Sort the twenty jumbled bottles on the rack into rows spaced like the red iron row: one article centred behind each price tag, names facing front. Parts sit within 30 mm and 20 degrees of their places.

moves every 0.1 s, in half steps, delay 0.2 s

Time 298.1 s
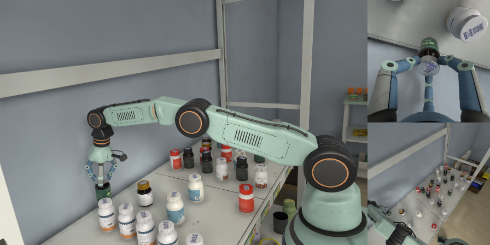C516 R415608477480598508429491430040t500471646i524514646m477513645e509546441

R598438538499506498500
R612452543499506498500
R619464545499506498500
R619476545499508498500
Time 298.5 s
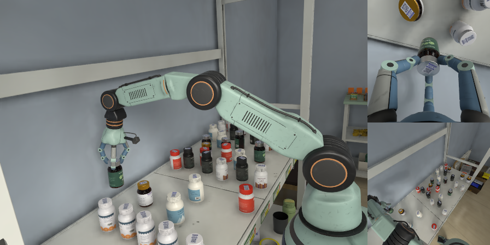C516 R432596484480598508427490432040t500471646i524514646m477513645e524522441

R619484545500508497500
R620492544500508497500
R619496545499508498500
R620498547499510498500
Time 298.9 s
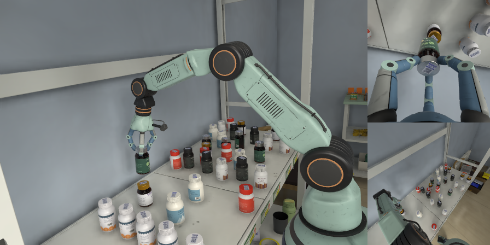C516 R462591496481598509423491437040t500471646i524514646m477513645e541507441

R620498547500510497500
R619498545500508497500
R617500544500508497500
R619500545500510497500
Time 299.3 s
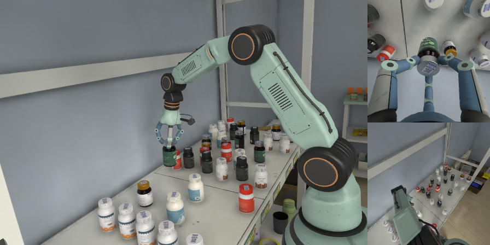C516 R488591507482598510419490443040t500471646i524514646m477513645e554499440

R620498547499510498500
R620500547499510498500t500518492i479484488m519489491
R617500547502510499500
R620500547502510499500
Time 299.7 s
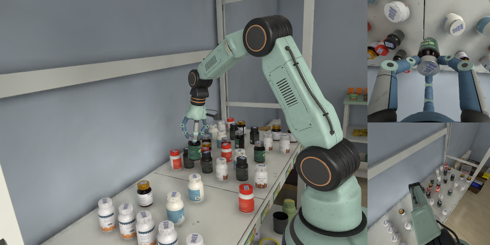C516 R511591516482598510415490448040t500471646i524514646m477513645e564496441

R619500545500510497500
R619500546500508497500
R620500547499508498500
R620502547499510498500
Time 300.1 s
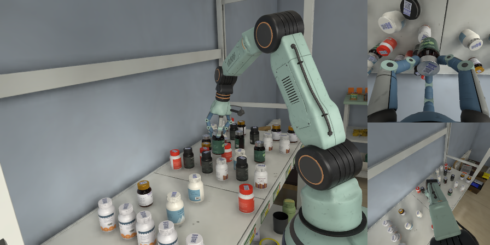C516 R537591527484598512412491454040t500471646i524514646m478513645e571495444

R620504547502510499500
R619510545502508499500
R619516545500508497500
R617526547500508497500
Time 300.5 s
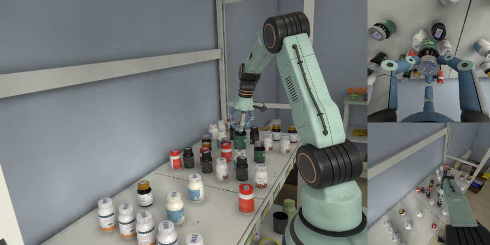C516 R567592539484598513408491461040t500471646i524514646m478513645e579496451

R613536545502508499500
R609552542502508499500
R598564538500506500500
R578574530500506500500
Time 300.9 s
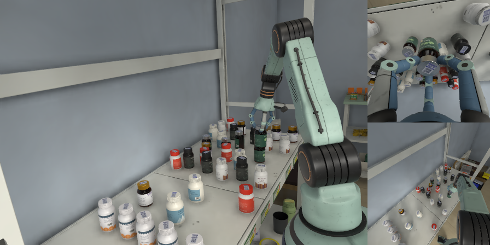C516 R589598548485598514407491466040t500471646i524514646m478513645e588502463

R556578524
R532572514502504499500
R515562507i478485488m518489492
R506548501
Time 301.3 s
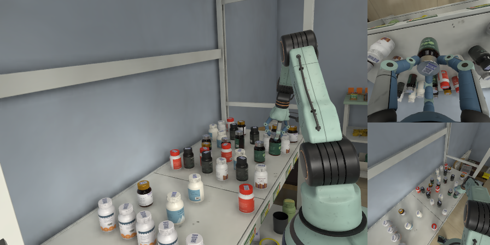C516 R605616555485598514405490469040t500471646i524514646m478513645e595511474

R503532500
R500520500
R499512498
hold
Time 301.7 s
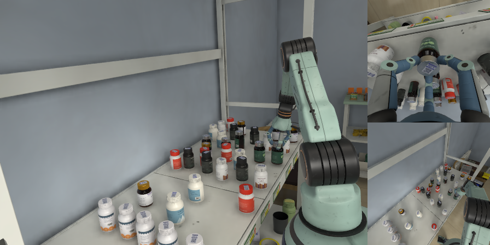C516 R606624555486598515405491470040t500471646i524514646m477513645e596514477

hold
hold
R498502501t500514495i483488492m514492494
R498504501t500505499i494496498m505497499
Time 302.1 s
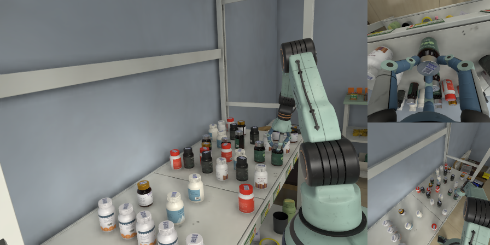C516 R606625555486598515405491470040t500471646i524514646m477513645e596514477

R500504500t500499500i501500500m499500500
R502502499t500497500i503501500m498501500
R502492499t500495500i504502500m496502500
R499476498t500491500i509505500m491505500
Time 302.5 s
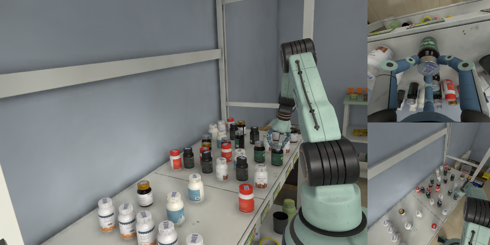C516 R606625555486598515405491470044t500469646i526515646m475515646e596514478

R488456497t500493500i507504500
R470444489499500498500i506503501m493504501
R437444474498498497500t500492501i508504501m491505501
R406452461498496497500
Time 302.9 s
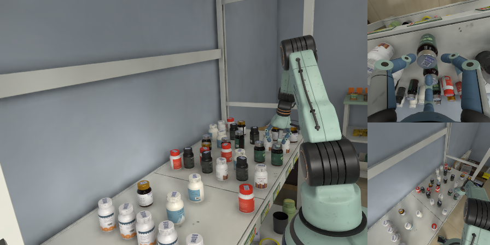C516 R603617554486598515405491470061t500461646i533519646m467519646e594510473

R393466456498496497500i505503500
R389476454t500498500
R386484454496496498500
R386488454496494498500
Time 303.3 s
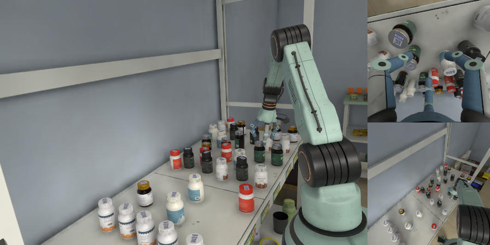C516 R581609544489598514405493468076t500454647i540522647m461523647e582502462

R386492454496494498500
R386496454496496498500
R386500454496496498500
R386500454496494498500
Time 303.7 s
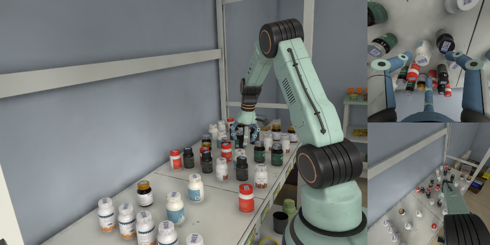C516 R553607532491599511407495464076t500454647i540523647m460523647e572499454

R386500454496494498500
R386500454496494498500
R385500452495494496500
R386500454495494496500
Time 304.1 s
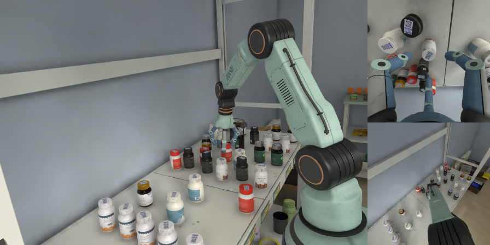C516 R531607522493599508408497461076t500454647i540523647m460523647e563499449

R384500455496496498500
R386500454496496498500
R386502454496494498500
R385502452497494500500
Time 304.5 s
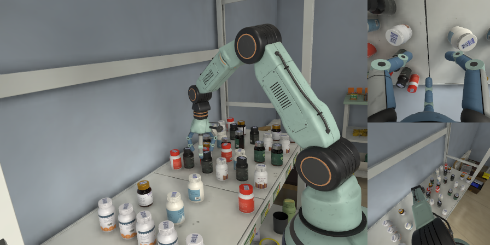C516 R506607511497600505409499458076t500454647i540523647m460523647e553502447

R386504454497496500500
R386506454496496498500
R386508454496496498500
R386510454497496500500
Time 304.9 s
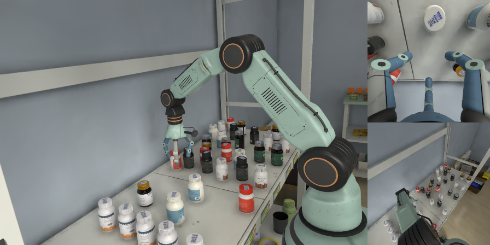C516 R480607500499600503411500454076t500454647i540523647m460523647e541510446

R397514458497496500500
R410518464
R431520473498498501500
R454522481
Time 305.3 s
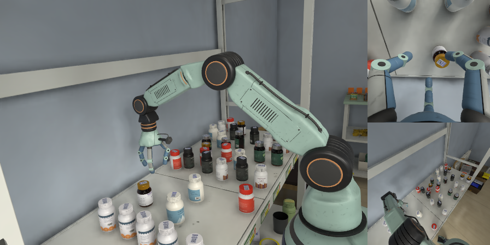C516 R458610490501600501412501452076t500454647i540523647m460523647e527521446

R475518489
R489510495
R497504500
hold
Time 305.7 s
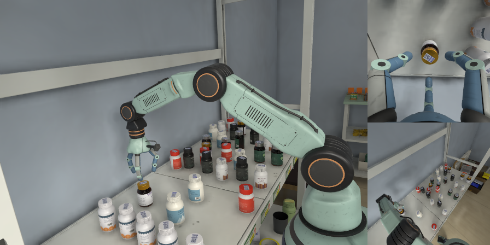C516 R451614487500600500412500452076t500454647i540523647m460523647e523526446

hold
R496512501
R493528500
R493546500
R497558500
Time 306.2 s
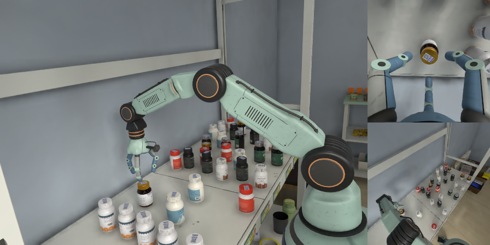C516 R450616487500600500412500452076t500454647i540523647m460523647e522528446

R500560500
R500554500t500506500i495497500m505497500
R500544500t500502500i497499500m503498500
R500536500t500509498i489494498m511493498
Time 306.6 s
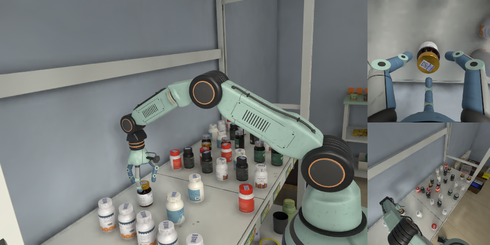C516 R450628487500600500412500452076t500454647i540523647m460523647e519533448

R500526500t500505500i495498500m505497500
R500516500t500505500i496498500m504498500
Rt500504501i497498501m502499501
R500502500t500504499i494496499m506497499
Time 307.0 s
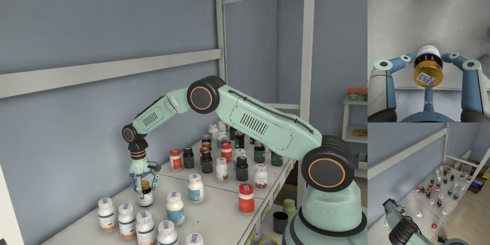C516 R449635487500600500412500452059t500462646i532519646m468518646e518536448

Rt500512497i485491495m515491495
R500498500t500518494i477486490m523487490
R500482500t500516495i480488492m519489492
R500466500t500513496i483490494m516491494
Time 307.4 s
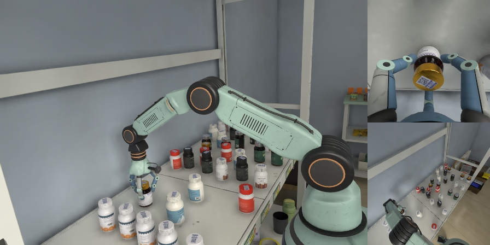C516 R449636487500600500412500452052t500465646i530517646m471516646e518536448

R500458500t500511497i485491495m514492496
R500460500t500510497i487492495m512493496
R500476500t500509497i488493496m511494496
Rm511494496
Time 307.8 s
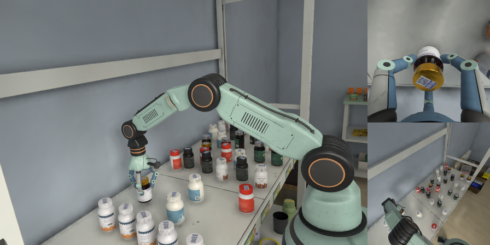C516 R449629487500600500412500452052t500465646i530517646m471516646e519532447

Ri489493497m510494497
Ri488492496m512493496
R500496500t500511497i486491495m513492495
R501480502500502500500
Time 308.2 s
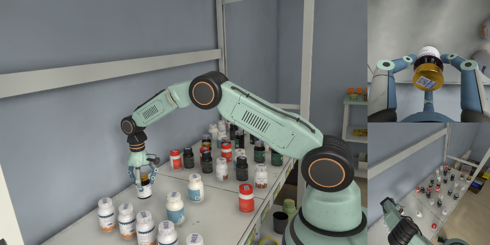C516 R449627487500600500412500452053t500465646i530517646m471516646e520532447

R507462503500504500500
R522442506500510500500m513493496
R542428514499518498500
R569430524499524498500
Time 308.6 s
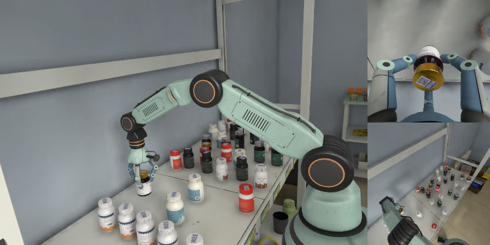C516 R452619488500600500410500455052t500465646i530517646m471516646e522527446

R592442532500530500500
R607456536500536500500
R614472539499538498500
R614486539499536498500
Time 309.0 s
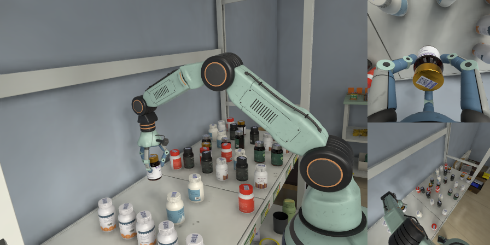C516 R467607494500600500404500473053t500465646i530517646m471516646e536513446

R618494541499538498500
R617498539502536499500
R614500539502534499500
R607500536499530498500
